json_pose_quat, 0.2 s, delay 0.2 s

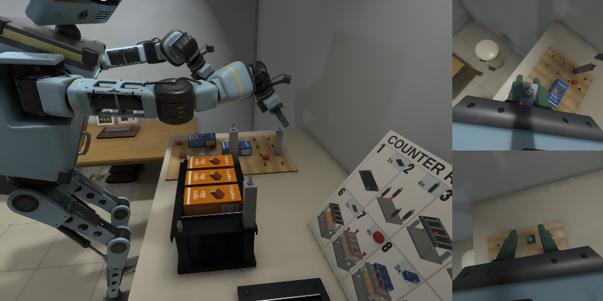R 766 -281 973, 55 -14 -82, -25 -97 -1, 43. L 585 -45 1050, 55 10 -83, 17 -98 0, 22. Base. Camera 288 -985 1307, 30 82 -48, 94 -35 -2
{"right": {"position": [0.766, -0.281, 0.973], "rotation": [0.035, 0.947, -0.123, 0.294], "gripper": 0.043}, "left": {"position": [0.585, -0.045, 1.050], "rotation": [0.028, -0.952, -0.083, -0.294], "gripper": 0.022}, "base": [0.000, 0.000, 0.000]}

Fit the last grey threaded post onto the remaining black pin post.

{"right": {"position": [0.766, -0.282, 0.909], "rotation": [0.035, 0.947, -0.123, 0.293], "gripper": 0.052}, "left": {"position": [0.585, -0.045, 1.051], "gripper": 0.000}}
